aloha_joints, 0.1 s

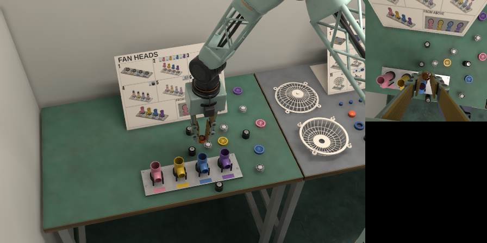R joints 51 44 112 1 23 38, 485 -568 938, 2 -2 -100, -100 0 -2, 28. Torso joints 215. Base. Camera 758 382 2144, -14 -64 -75, -98 22 -1
[0.897, 0.760, 1.948, 0.013, 0.405, 0.666, 0.16, 0.215, 0.000, 0.000, 0.000]

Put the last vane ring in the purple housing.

[0.915, 0.726, 2.044, -0.001, 0.370, 0.659, 0.13, 0.215, 0.000, 0.000, 0.000]
